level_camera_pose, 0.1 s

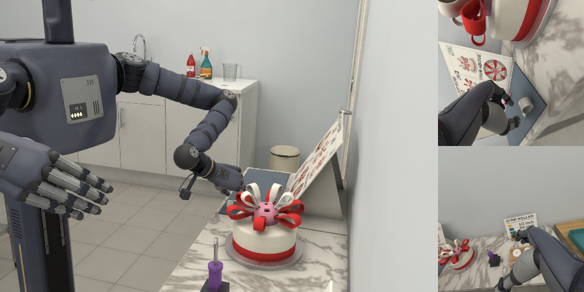R -205 225 546, 44 64 63, 82 0 -57, 96, tips 15 -12 123, 21 106 124, 4 106 125, -13 107 122, -28 104 102. L 58 497 1134, 23 70 67, -95 0 32, 13, tips 15 -27 124, 15 -66 125, 7 -44 74, -10 -40 66, -21 -39 60. Base. Camera 545, 1 29 96, 100 -2 0
R449556386544564563582500443096t500500500i500500500m500500500r500500500l500500500 L514624534523570567405500532013t500500500i500500500m500500500r500500500l500500500 B500500500

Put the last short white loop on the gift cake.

L514626533523570567405500532015t500502500i500498500r500499499
